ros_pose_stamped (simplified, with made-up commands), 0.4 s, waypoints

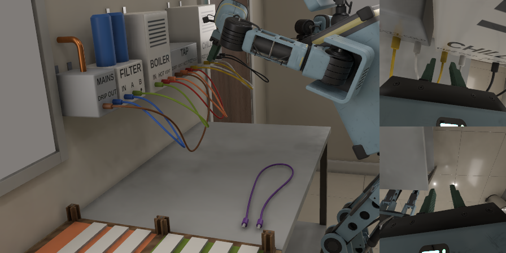R 368 -342 230, 0 1 -100, 43 -90 -1, 35. L 617 75 360, 47 8 -88, 17 -99 0, 35. Base. Camera -355 1685 613, 55 -79 -28, -83 -55 -7
right_pose: {position: {x: 0.3684, y: -0.3415, z: 0.2302}, orientation: {x: -0.975, y: -0.220, z: 0.000, w: 0.006}}
right_gripper: {position: 0.0355}
left_pose: {position: {x: 0.6166, y: 0.0748, z: 0.3603}, orientation: {x: -0.966, y: -0.082, z: -0.243, w: 0.019}}
left_gripper: {position: 0.0345}
base: {forward: 0.0000, left: 0.0000, turn_left: 0.000}

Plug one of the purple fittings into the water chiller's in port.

right_pose: {position: {x: 0.3680, y: -0.3415, z: 0.2302}, orientation: {x: -0.975, y: -0.220, z: 0.000, w: 0.005}}
left_pose: {position: {x: 0.5233, y: 0.1129, z: 0.3841}, orientation: {x: -0.970, y: -0.121, z: -0.209, w: 0.024}}
base: {forward: 0.0001, left: 0.0000, turn_left: 0.000}
